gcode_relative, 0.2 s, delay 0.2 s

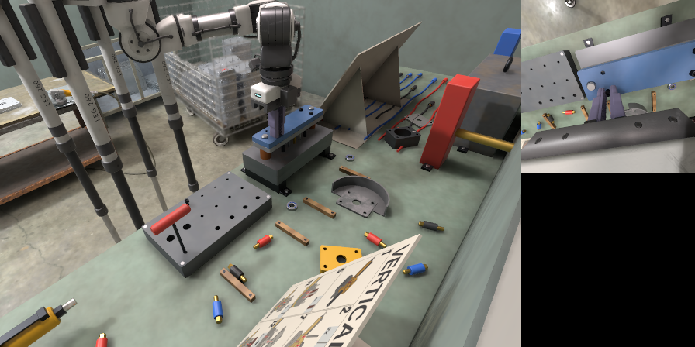R 693 -60 994, 0 0 -100, 26 96 0, 9. Base. Camera 966 -596 1343, -41 67 -62, 87 48 -5

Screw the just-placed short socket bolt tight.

G91 G1 X-0.1 Y0.0 Z0.0 A-0.3 B-0.4 C13.2 S23.6
